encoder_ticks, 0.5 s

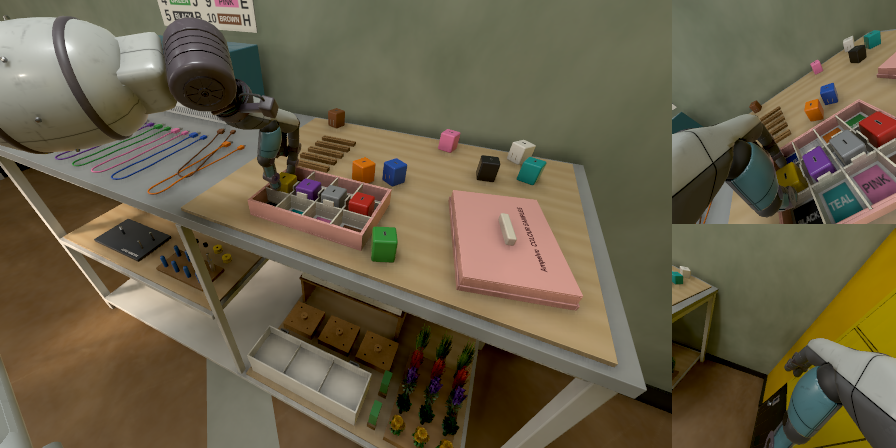R joints 43 98 18 109 93 -76 22, 635 -538 248, 0 0 -100, 100 0 0, 119, tips 21 -14 152, 30 130 154, 6 130 155. L joints 114 96 -69 130 65 -71 54, 593 485 69, 4 2 -100, -96 -27 -4, 21, tips 22 -29 153, 22 -85 155, 9 -56 78. Torso joints 268. Base. Head 40 39. Camera 247 55 378, 59 50 -63, 64 -77 0
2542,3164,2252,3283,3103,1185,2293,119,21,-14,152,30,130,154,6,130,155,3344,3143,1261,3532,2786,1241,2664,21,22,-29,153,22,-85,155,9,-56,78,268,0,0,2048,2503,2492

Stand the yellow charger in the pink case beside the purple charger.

2542,3163,2252,3284,3103,1184,2293,119,21,-14,152,30,130,154,6,130,155,3343,3144,1261,3533,2785,1242,2665,25,21,-26,153,22,-87,154,9,-55,79,268,0,0,2048,2502,2493
